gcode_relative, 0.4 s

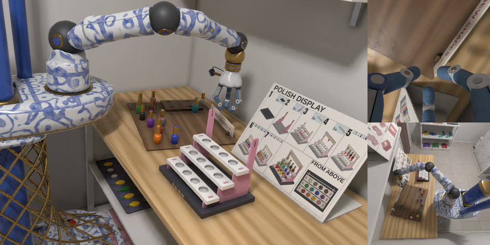R 609 -196 135, 0 1 -100, 98 -20 0, 27, tips 0 -22 147, 19 11 147, -19 11 147. Base. Camera -201 -1143 626, 50 76 -42, 86 -51 10

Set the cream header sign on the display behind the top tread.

G91 G1 X26.7 Y59.0 Z-20.6 A0.0 B0.1 C-1.4 S27.8
